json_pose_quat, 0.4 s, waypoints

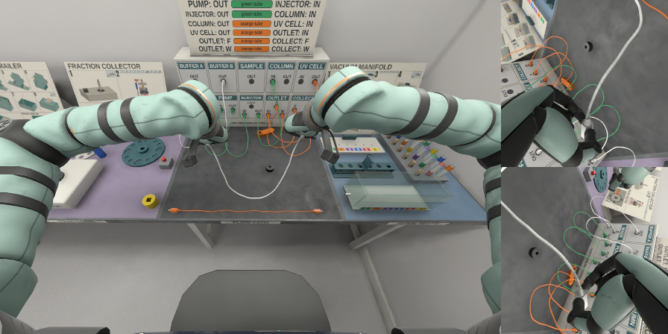R 470 -139 1094, 42 -46 -78, 53 82 -20, 4, tips 15 25 91, 16 46 92, 5 38 53. L 470 124 1068, 39 61 -69, -48 78 41, 3, tips 16 -27 91, 15 -49 92, 6 -37 53. Base. Head 0 46. Camera 123 0 1393, 62 0 -78, 0 -100 0
{"right": {"position": [0.470, -0.139, 1.094], "rotation": [0.276, 0.235, 0.914, -0.182], "gripper": 0.004, "thumb": [0.015, 0.025, 0.091], "index": [0.016, 0.046, 0.092], "middle": [0.005, 0.038, 0.053]}, "left": {"position": [0.470, 0.124, 1.068], "rotation": [0.275, -0.180, 0.902, 0.281], "gripper": 0.003, "thumb": [0.016, -0.027, 0.091], "index": [0.015, -0.049, 0.092], "middle": [0.006, -0.037, 0.053]}, "base": [0.000, 0.000, 0.000], "head": [0.001, 0.802]}

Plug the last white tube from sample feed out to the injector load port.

{"right": {"position": [0.505, -0.125, 1.098], "rotation": [0.335, 0.115, 0.928, -0.116], "gripper": 0.000, "thumb": [0.016, 0.040, 0.083], "index": [0.019, 0.031, 0.081], "middle": [0.005, 0.037, 0.053]}, "left": {"position": [0.506, 0.069, 1.072], "rotation": [0.332, -0.056, 0.910, 0.241], "gripper": 0.000, "thumb": [0.017, -0.043, 0.082], "index": [0.018, -0.035, 0.083]}}
